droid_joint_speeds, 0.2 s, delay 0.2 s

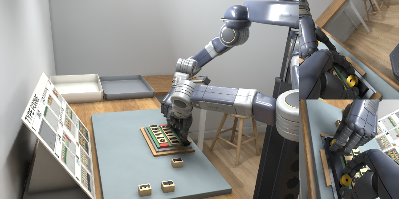R joints 58 49 -100 117 42 -60 10, 397 -49 62, 5 6 -100, 65 76 8, 27, tips 15 26 124, 24 67 125, 6 68 125, -10 40 65, -22 39 59. L joints 41 69 -96 89 108 -66 -70, 399 53 62, -3 -6 -100, 35 94 -7, 28, tips 15 -25 124, 24 -68 126, 6 -68 125, -10 -40 66, -22 -39 59. Torso joints 587. Base. Camera 756 858 518, -25 -90 -35, -97 26 3

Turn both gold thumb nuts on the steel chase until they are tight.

[0.00, 0.00, 0.00, 0.00, 0.00, 0.00, 0.00, 0.73, -0.001, 0.010, -0.001, 0.000, -0.013, 0.000, 0.000, -0.013, -0.002, 0.000, 0.000, 0.000, 0.002, -0.001, 0.006, 0.00, 0.00, 0.00, 0.00, 0.00, 0.00, 0.00, 0.73, -0.004, -0.013, 0.000, 0.000, 0.014, 0.000, 0.000, 0.012, 0.001, 0.000, 0.000, 0.000, 0.000, 0.000, 0.000, 0.000, 0.000, 0.000, 0.00]
